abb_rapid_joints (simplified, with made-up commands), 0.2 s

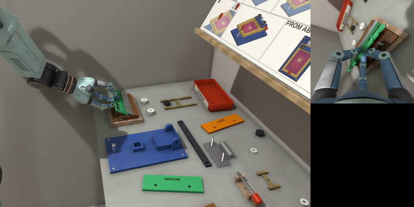R joints -48 0 134 -97 59 -45, 430 169 57, 83 -25 -49, -48 13 -87, 4, tips 0 -12 145, 5 7 144, -7 6 143. Torso joints 54. Base. Camera 145 -558 523, 45 72 -53, 85 -53 0
MoveAbsJ [-47.9,-0.1,134.0,-96.6,59.4,-44.9], v10, fine, tool0;
g_MoveTo 3.8;
Set_thumb [0.0,-11.8,145.0];
Set_index [5.3,6.6,143.5];
Set_middle [-6.9,6.4,142.8];
Set_torso [53.8];
Set_base [0.0,0.0,0.0];

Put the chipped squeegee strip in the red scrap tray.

MoveAbsJ [-45.3,-3.2,130.0,-86.0,52.0,-57.4], v300, fine, tool0;
g_MoveTo 0.6;
Set_thumb [0.0,3.5,136.8];
Set_index [-5.5,-6.4,133.8];
Set_middle [3.9,-4.6,133.8];
Set_base [-0.1,-0.1,0.0];
